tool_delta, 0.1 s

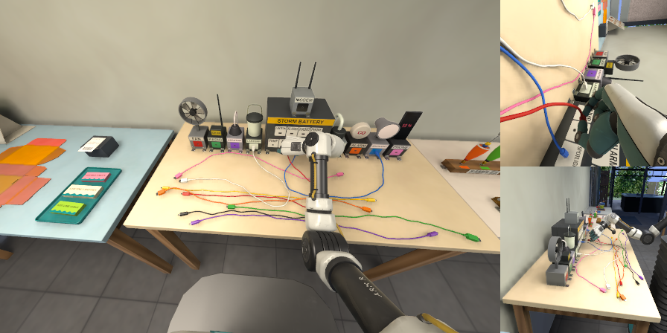R 161 502 556, 5 68 73, -100 0 7, 2, tips 18 35 106, 18 58 108, 7 45 62, -11 43 56, -22 42 51. Base. Camera 582, 0 74 68, 100 1 0

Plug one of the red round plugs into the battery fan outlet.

R502502518499501499498t502515491i504485490m500500500r500500500l500500500 B500500500
